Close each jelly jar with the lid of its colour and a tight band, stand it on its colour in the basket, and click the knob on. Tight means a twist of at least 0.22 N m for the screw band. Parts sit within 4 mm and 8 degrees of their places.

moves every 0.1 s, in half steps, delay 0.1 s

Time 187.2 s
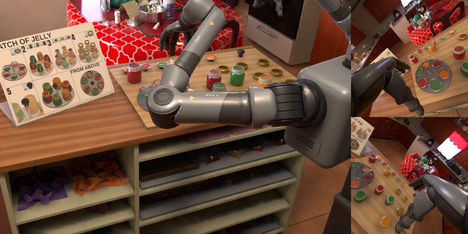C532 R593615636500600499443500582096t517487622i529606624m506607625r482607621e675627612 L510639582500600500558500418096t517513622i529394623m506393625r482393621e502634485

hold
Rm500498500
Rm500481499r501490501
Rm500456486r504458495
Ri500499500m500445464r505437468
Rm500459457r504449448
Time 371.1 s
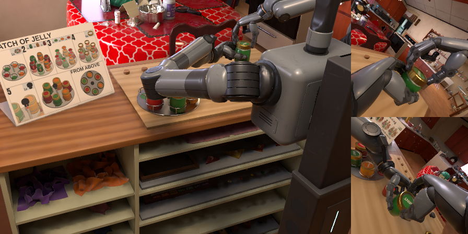C532 R577654647500600499424501565051t517513624i527580625m506580625r486543556e681583610 L576666647598521498498500400053t518486623i527416625m506416625r487458557e495648542

R499498498500594500500
R497496497500600500500
R496496500503600501500e412462511
R498498501502600499500 L497500499
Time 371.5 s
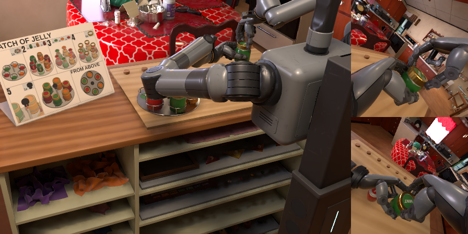C532 R577654647500600500488500599051t517513623i527580625m506580625r486543556e667577614 L576666647598521498498500400053t517486623i527416625m506416625r487458557e495648542

R500498500500600500500e398470503
R501498502500600500500
R500496500502598499500e406490500
R500498500502590499500e415490492
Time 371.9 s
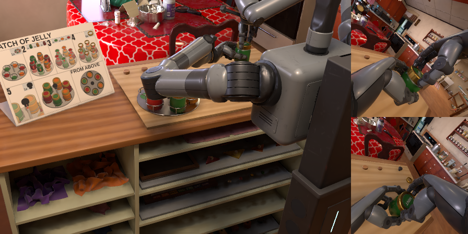C532 R577654647499600500559501581051t516513623i527580625m506580625r486543556e647573614 L576666648598521498498500400053t517486623i527416625m506416625r487458557e495648542

R500498500500576500500
R502496499499562498500e449504496
R502498499499548498500
R502498499500528500500
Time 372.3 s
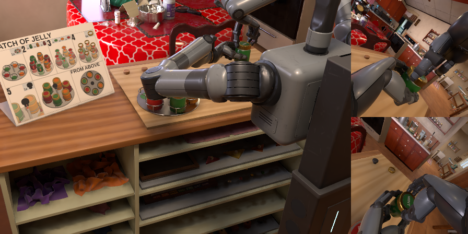C532 R577654647500600500588500547051t515513623i527580625m506580625r486543556e637573613 L576666647598521497497500400053t517486623i527417625m506416625r487458557e495648542

hold
R502496499t507530494i500487498
hold
Lt502478497i499512499m500512498
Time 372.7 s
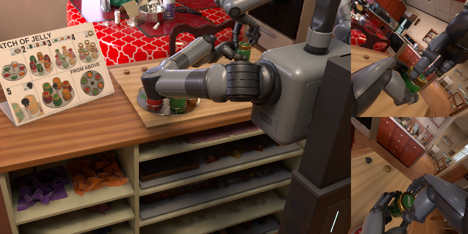C532 R577654647499600500591501541051t514513623i527579625m506581625r486543556e635574614 L576666647598521497497500400053t517487623i527417625m506417625r487458557e495648542

Rt508530494m499483495 Lt501492500i500504500m500504500
L498500501500500500500t500501500i500499500m500499500
Lt500501500i500499500m500499500
R502496499502496499500 Lt500502500i500498500m500498500
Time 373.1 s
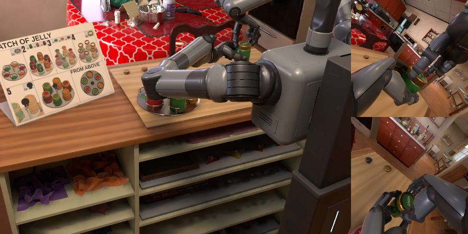C532 R577654647499600500591501541051t518513624i527580625m506580624r486543556e635574614 L576666648598521496496500400057t517489623i527415625m506415625r487458557e495648542

R502496499502460499500 Lt500502500i500498500m500498500
R500496500499422498500e552486497 Lt500507500i500495500m500495500r500501501
R501496497500406500500 Lt500511500i501489500m500490499r500501505
R501498497500402500500 Lt500513500i501488500m500488499r500501505
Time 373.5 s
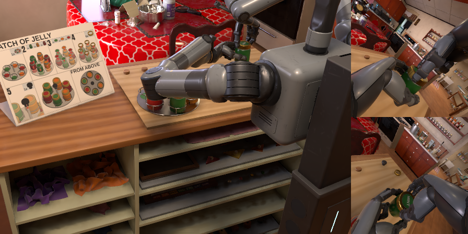C532 R577654648500600500562500579051t519513624i527580625m506579624r486543556e645572613 L576666647598521497497500400070t517495624i528409625m506409625r487459559e495648542

R501500497500402500500e591506497 Li501492500m500492500r500501506
R501500497500402500500t501531493m499485496 Li500499500m500498500r500501505
R501498497500402500500
R501498497501408502500e592532494 Lr500500502
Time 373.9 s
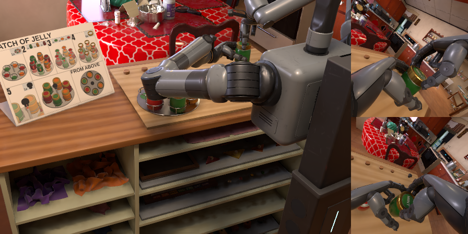C532 R577654647501600500502500600051t518513624i527580625m506579624r486543556e660574613 L576666647598521497497500400086t517504623i528402625m506402625r487460565e495648542

R502498499501444502500
R500498500501480502500
R497498499
hold
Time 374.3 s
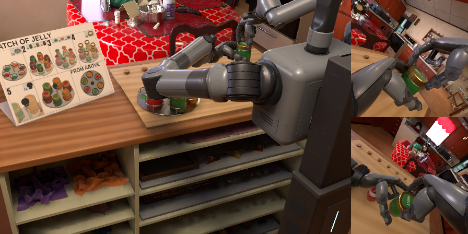C532 R577654647500600500467500594051t518513624i527580625m506580624r486543556e672578612 L576666647598521497497500400085t517504623i528403625m506402625r487460566e495648542

hold
hold
R502498499500502500500 L502498499500502500500t500497500i500501500m500502500
Lt500492500i499507500m500508500
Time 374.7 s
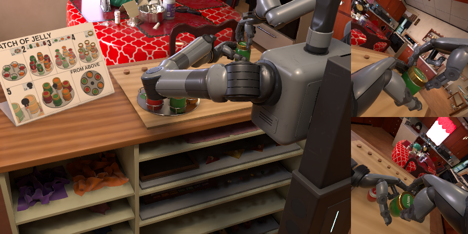C532 R577654647500600500468500595051t518513624i527580625m506580624r486543556e672578612 L576666647598521496496500400084t517503623i528403625m506403625r487460566e495648542

R497498499500502500500 Lt500488500i499511500m500512500
Lt500488500i499511500m500512500
Lt500488500i499510500m500512500
R502498499500504500500 Lt500489500i499511500m500499500
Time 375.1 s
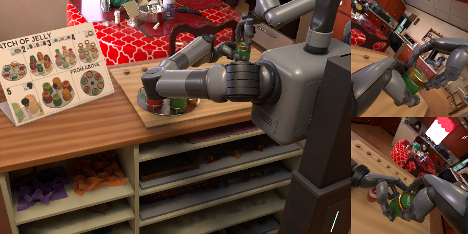C532 R577654647500600500469500595051t518513624i527580625m506579624r486543556e672578612 L576666648598521496496500400058t517490624i527416625m506415625r487460566e495649543

R502498499500530500500 Lt500499500i500499500m500501500
R500498500500550500500 Lt501489499i500503499m500506498r500500499
R498498501500538500500e461482500 L497500499t502479497i499510499m500514497r500500497
Lt502473495i499514499m500515497
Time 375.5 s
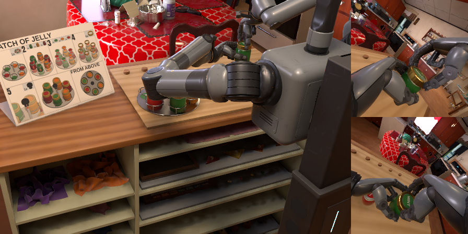C532 R577654647500600500491500600051t517513623i527580625m506580624r486543556e667576613 L576666647598521496496500400056t517487623i527416625m506415624r487460566e495649543

L500500500500500500500i499514499r500500497
L502500499t502472495i499517498m500517497r500500497
hold
R499498498502506499500 Lr500500497
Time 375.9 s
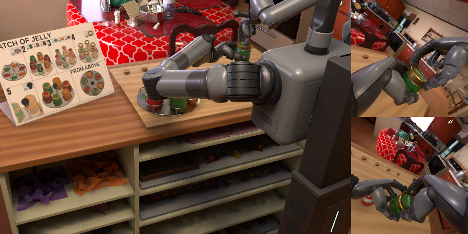C532 R577654647499600500494500600051t516513623i527580625m506580625r486543556e665575613 L576666648598521495495500400054t516487623i527417625m506416625r487460561e495649543

R499496498502526499500
R500496500500542500500 Lt503472494i499516498r500499497
R500498500500532500500
hold
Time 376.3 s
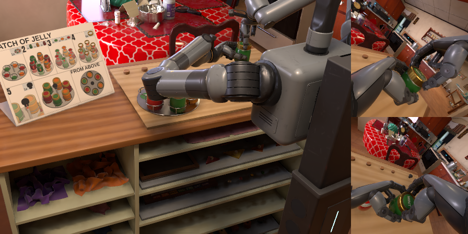C532 R576654647500600500514500599051t512513623i526579624m506581625r486543556e659574613 L576666647598521494494500400053t516486623i527417625m506417625r487459558e495649543

Rt510530494i500488499m499483495 Lr500499498
R504496500
Lt502479497i499512499m500512498
Lt501493500i500504500m500504500r500500501
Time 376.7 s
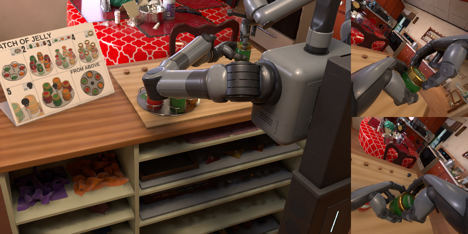C532 R577654647500600500514500599051t513513623i526579625m506581625r486543556e659574613 L577666647598521494494500400053t516486623i527417625m506417625r486458557e496649543

L496500500500498500500t500501500i500499500m500499500r500501501
Rt509531493m499483495 Lt500501500i500499500
L492498501t500502500i500498500m500498499e495492498
L456492502t500502500i500498500e489492487
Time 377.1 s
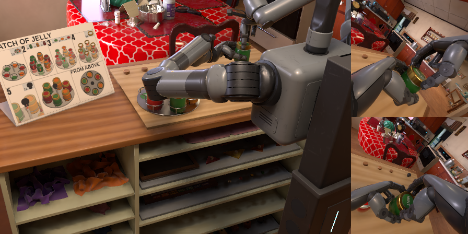C532 R577654647500600500515500599051t520513624i527580625m506579624r486543556e659574613 L576666647598521494494500400058t516489623i527415625m506414625r487458558e495648543

Rt502531494i499486498m499485496 L414480499500496500500t500507500i500495500m500496500r500500501e478490472
L390472483500496506500t501513500i501489500m500490500r500501505
R492498497500498500500 L387466463501494514500t501516500i501485500m500486500r500501505
R463498489500488500500t500530493i500486498m499485496 L395462444501492523500t501512500i501490500m500487500r500501506
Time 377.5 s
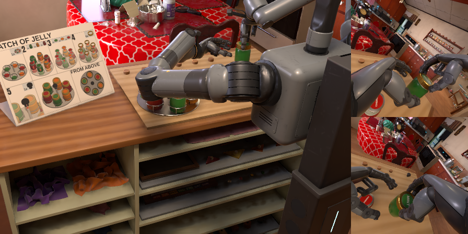C532 R576655647500600500515500599051t520513624i527580625m506579624r486543556e659574613 L554661644596526498498500400082t517501624i528402625m506404625r487459562e488644533

R431498477500476500500e449494503 L401460433500490532500t500508499i500496499m500493499r500500504e452420416
R405498471500472500500e430492502 L405460427499490537500r500500503e463410409
R389496468500470500500e417498502 L406460423499490537500e474414405
R382498467500470500500e415506501 L409460422497490537500e488420404
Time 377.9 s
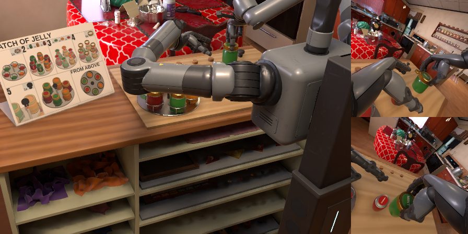C532 R557655642501600500495500600051t519513624i527580625m506580624r486543556e644573614 L532653629586550506507500400093t517509623i528402626m506397624r487460566e480626513

R382498467501470502500e415512497 L411460421497490537500e500426406
R384498466501470502500e418516493 L413460420495490536500e509432408
R384498466501470502500e417522491 L413460420495490536500e520436413
R384498466501470502500e420526486 L413460420493490537500
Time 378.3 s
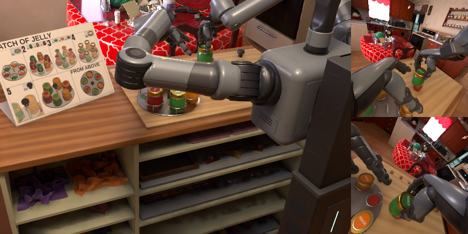C532 R534655635501600500476501597051t519513624i527580625m506580624r486543556e629575613 L515646614571569510515500401093t517509623i528402626m506397624r487460566e480614497

R384498468501470502500t500530494i500486498e420530482 L414462422493490537500
R384498468501472502500e421536479 L414462422493490537500
R384498468501472502500e420542476 L412462423491490538500
R384508468501470502500e419550469 L414462422489490537500
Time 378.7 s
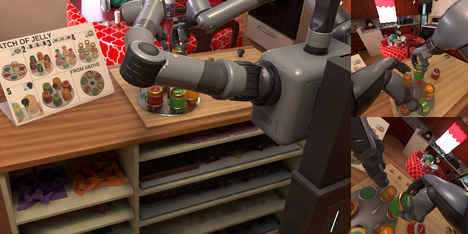C532 R509655628501600499455501589051t517513624i527580625m506580624r486543556e611582609 L495639596548587512523500403093t517509623i528402626m506397624r487460566e487602480

R388520471501470504500e422560464 L418464427490490536500
R403546476501470504500e431570467 L432470441489490537500
R424566480501470502500 L450478455489490532500
R453572488501470502500t503531493i500487498 L473486476493494520500
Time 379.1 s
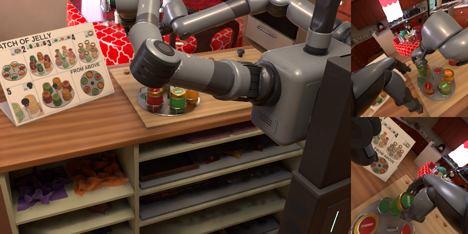C532 R484665621501600499434501575051t516513624i527580625m506580624r486543556e591600600 L476632580520598507532500405093t517509623i528402626m506397624r487460566e497595468

R480562497501474504500 L493496494497498508500
R497534503503484503500
R501508504501494502500
R503498501 L504498499
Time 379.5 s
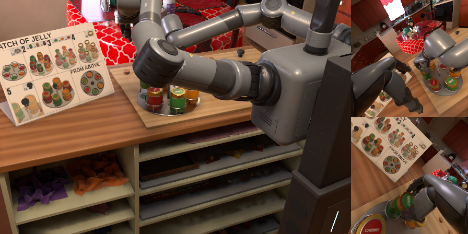C532 R481674621500600500425500566051t516513624i527580625m506580624r486543556e590606601 L475631580517598506533500406093t517509623i528402626m506397624r487460566e497595467

hold
hold
hold
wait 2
R500522500
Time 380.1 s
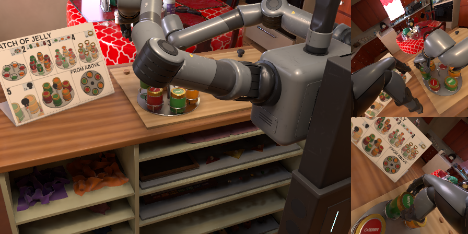C532 R481674621500600500425500566051t516513624i527580625m506580624r486543556e590606601 L475631580517598506533500406093t517509623i528402626m506397624r487460566e497595467

R500544500
R499548498e492520495
R500536500
R502522499
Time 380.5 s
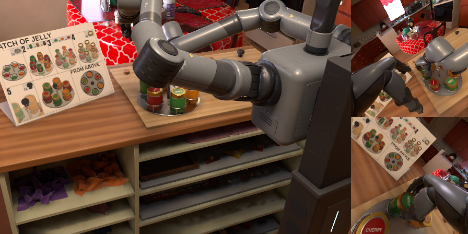C532 R481682621500600500425500566051t516513624i527580625m506580624r486543556e588611601 L475631580517598506533500406093t517509623i528402626m506397624r487460566e497594467

R504514499
hold
hold
hold
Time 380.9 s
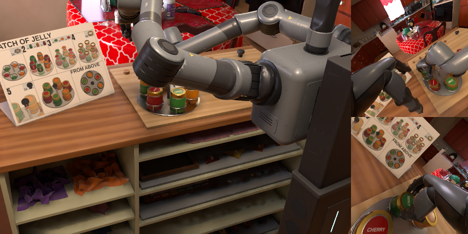C532 R481685621500600500425500566051t516513624i527580625m506580624r486543556e588612601 L475631580517598506533500406093t517509623i528402626m506397624r487460566e497594467

R500500500t502516498i500493499m499492498
R500500500502502499500t501500500i500499500m500499500
Rt500499500i500501500m500501500
R502494499500500500500t500499500i500502500m500501500 L500500500
R508464505500498500500t500499500i500502500m500502500
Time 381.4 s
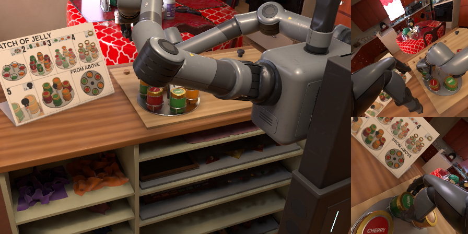C532 R481685621500600500425500567055t517510624i527581625m506582625r486543556e588612601 L475631580517598506533500406093t517509623i528402626m506397624r487460566e497594467

R523434515500496500500t500498500i500503500m500503500
R558440538500492500500t500492500i501508500m500508500r500499504e558438548
R590462559500488500500t500489500i501512500m500513500r500497506e583438564
R606486573497488499500t500486500i501514500m500516500r500498507e597456567
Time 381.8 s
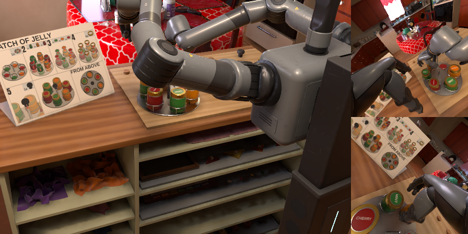C532 R489674626500600501422499563065t517506624i527587625m506587625r487542558e595603607 L475631579517598506533500406093t517509623i528402626m506397624r487460566e497594467

R611502575497488499500t500488500i501513500m500513500r500499505e601472561
R610510573499486498500i501507500m500507500r500500504e599482551
R607514572499486498500r500500503e598488541
R607516572497488499500e595496534
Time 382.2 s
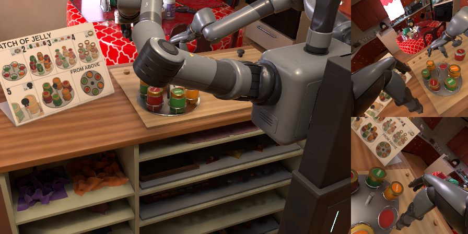C532 R513674642499600501417499555094t517492623i529602625m506602625r487540565e617595620 L475631580517598506533500406093t517509623i528402626m506397624r487460566e497595467

R610516573499488498500e592500526
R610516573499488498500e589500519
R607518572499488498500e582504513
R607516572499486498500e578504506
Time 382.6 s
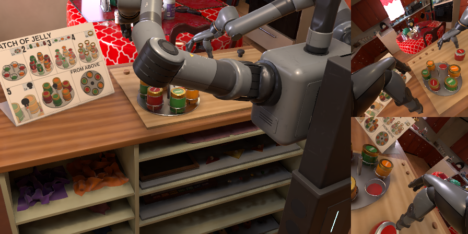C532 R539678660499600501411499546094t517492623i529602625m506602625r487540566e642595627 L475631580517598506533500406093t517509623i528402626m506397624r487460566e497594467

R607516570499486498500
R605514571499488498500
R606514573499488498500
R608516574499488498500
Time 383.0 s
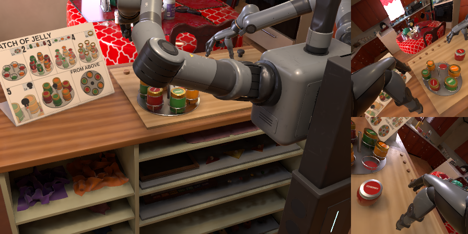C532 R563681676500600500407500537094t517492623i529602625m506602625r487540566e658600627 L475631580517598506533500406094t517509623i528402626m506397624r487460566e497595467

R607516572499488498500e553536499
R607516570501486497500e544536498
R607516570502486499500e536538499
R605518571499488498500e522540500
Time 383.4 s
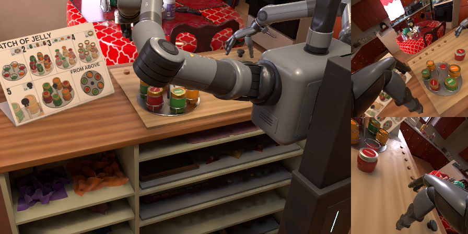C532 R586685692500600500404500528094t517492623i529602625m506602625r487540566e669608627 L475631580517598506533500406094t517509623i528402626m506397624r487460566e497594467

R606520573499488498500e508542503
R604526569499486498500e493546509
R598532565499486498500e476550511
R575540550502486499500e465548514
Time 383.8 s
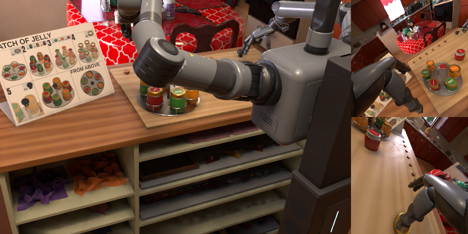C532 R608690707500600499402500518094t517492623i529602625m506602625r487540566e667618629 L475631580517598506533500406094t517509623i528402626m506397624r487460566e497594467

R552542534502488499500
R525526516
R506510504
hold
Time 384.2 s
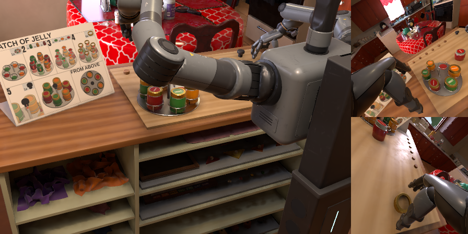C532 R615696712499600500401499512094t517492623i529602625m506602625r487540566e662625630 L475631580517598506533500406094t517509623i528401626m506397624r487460566e497594467

hold
hold
hold
hold
R498516501t500507501i500496500m500495500
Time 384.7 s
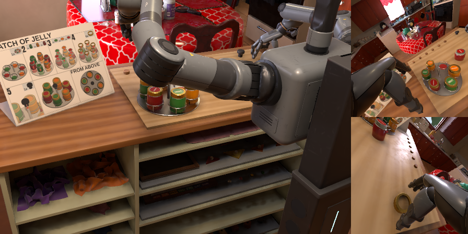C532 R615696712500600500401500513094t517492623i529602625m506602625r487540566e662625630 L475631580517598506533500406094t517509623i528401626m506397624r487460566e497594467

R496532500t500513501i499490500m500489500
R496532500t500513500i499490499m500489500
R498520501t500509499i499491499m500489499
R502510499t500509500i499490500m500488500
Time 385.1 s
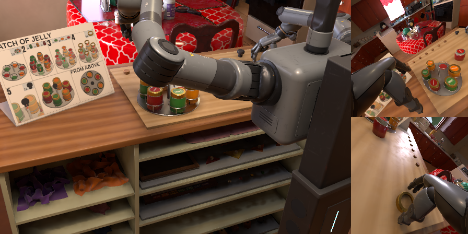C532 R614701712500600500401500513070t517505624i528591625m506591625r487540566e659628630 L475631580517598506533500406094t517509623i528401626m506397624r487460566e497594467

Rt500512500i499488500m500488500
Rt500512500i499488500m500488500
Rt500499500i500497500m500499500
Rt501509499i500497500m500496499r500500499
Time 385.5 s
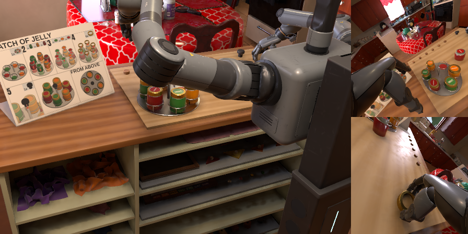C532 R614702711500600500401500513053t517511624i527581625m506580625r487540566e659628630 L475631580517598506533500406094t517509623i528401626m506397624r487460566e497594467

Rt502522497i500493499m500492498r500500497
R497494499500494500500t502530494i499488498m500487496
R483474483499470498500r500500497
R462454463497444499500t502530494i499484498m500484496r500500497
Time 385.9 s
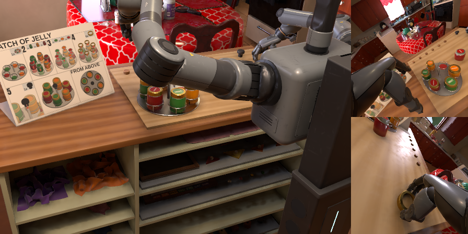C532 R614701711500600500400500508051t517513624i527581625m506580624r487540564e657628631 L475631580517598506533500406094t517509623i528401626m506397624r487460566e497594467

R440446444498426501500
R422448425499414498500r500500497
R414452418499408498500e434480502
R413456414497406499500r500501497e420478499
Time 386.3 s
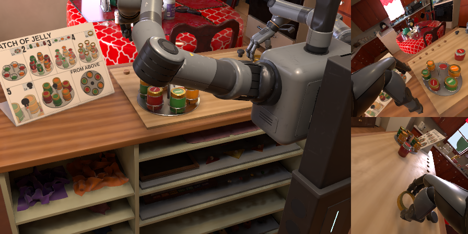C532 R600690698500600501412501452051t516513624i527581625m506580624r487541560e646625631 L475631580517598506533500406094t517509623i528401626m506397624r487460566e497594467

R415458415497408499500
R413458414497406499500
R413460414497408499500r500501498
R412462412499408498500
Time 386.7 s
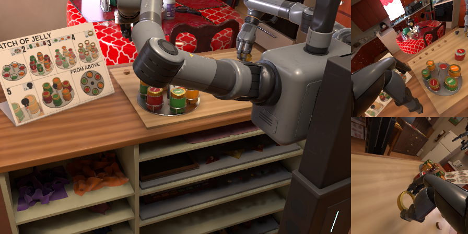C532 R582682680500600501464500407051t516513624i527581625m506580624r487542558e629622629 L475631580517598506533500406094t517509623i528401626m506397624r487460566e497595467

R412464412499408498500e417480474
R412466412499406498500e409470465
R411468415499406498500e402456446
R417474419499410498500e402450435
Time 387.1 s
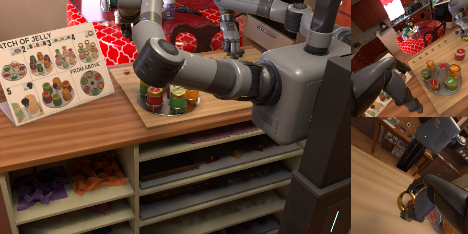C532 R563674661500600501533501406051t516513624i527581625m506580624r486542556e611615622 L475631580517598506533500406094t517509623i528400626m506397624r487460566e497595467

R433486432499410498500e418460438
R453500452499416498500e450478455
R475504475498448501500
R493502494498482501500
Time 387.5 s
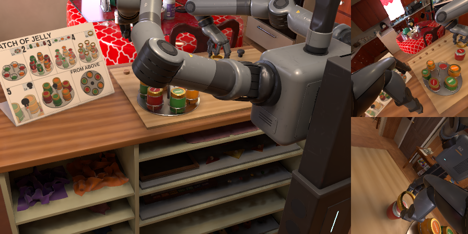C532 R550672647500600500583500444051t516513624i527580625m506580624r486542556e599609612 L475631579517598506533500406094t517509623i528400626m506397624r487460566e497595467

hold
hold
hold
hold
